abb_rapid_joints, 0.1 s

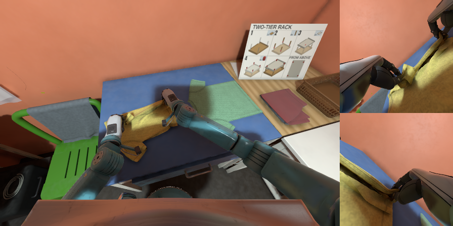R joints 42 14 -61 86 -21 -39 61, 595 26 814, 52 22 -82, 76 32 57, 0, tips 14 44 122, 22 53 125, 3 53 125. L joints -8 23 -28 130 -47 -60 61, 440 220 828, 55 14 -82, -80 -21 -57, 0, tips 18 -49 121, 24 -60 126, 4 -52 124. Torso joints 272. Base. Head 0 55. Camera 154 0 1316, 57 0 -82, 0 -100 0
T_ROB_R: MoveAbsJ [42.4,13.8,-61.1,86.2,-20.9,-38.7,61.4], vmax, fine, tool0;
T_ROB_R: g_MoveTo 0.0;
T_ROB_R: Set_thumb [13.7,43.8,122.4];
T_ROB_R: Set_index [22.3,52.6,125.3];
T_ROB_R: Set_middle [2.6,52.7,124.8];
T_ROB_L: MoveAbsJ [-7.7,22.7,-27.5,129.6,-46.9,-59.6,61.0], vmax, fine, tool0;
T_ROB_L: g_MoveTo 0.0;
T_ROB_L: Set_thumb [17.5,-49.1,121.2];
T_ROB_L: Set_index [23.9,-59.5,126.4];
T_ROB_L: Set_middle [3.9,-51.9,123.7];
Set_torso [271.7];
Set_base [0.0,0.0,0.0];
Set_head [-0.1,54.9];

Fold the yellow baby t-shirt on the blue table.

T_ROB_R: MoveAbsJ [42.0,13.9,-61.5,85.6,-22.6,-37.8,63.1], vmax, fine, tool0;
T_ROB_R: Set_thumb [19.7,71.3,107.9];
T_ROB_R: Set_index [19.0,30.7,114.1];
T_ROB_R: Set_middle [4.7,42.6,119.5];
T_ROB_L: MoveAbsJ [-9.4,21.7,-27.8,126.2,-51.1,-56.6,65.0], vmax, fine, tool0;
T_ROB_L: Set_thumb [19.0,-72.1,107.6];
T_ROB_L: Set_index [19.2,-34.4,114.8];
T_ROB_L: Set_middle [4.5,-44.8,119.1];
